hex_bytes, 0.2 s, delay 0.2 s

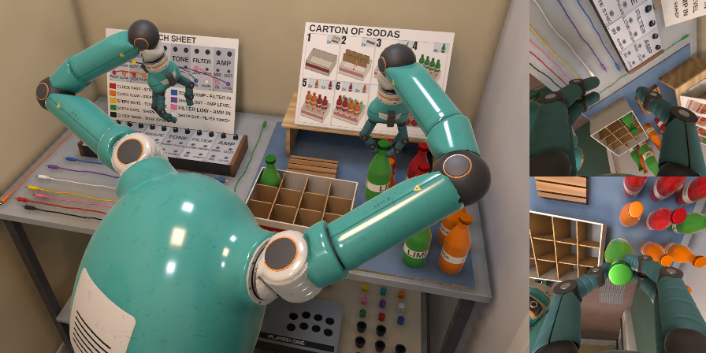R 265 678 935, 2 99 10, 100 -2 -6, 13, tips 0 -14 144, 12 16 146, -12 15 146. L -241 676 1128, 21 96 19, 69 -28 67, 49, tips 0 34 145, 12 -32 147, -12 -33 146. Base. Camera 955, -1 63 78, 100 2 0

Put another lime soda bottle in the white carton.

8DC5E17EA7EE808738FFF8008008008008008008008008008008008008008008009B2800800800800800800800800800800800800
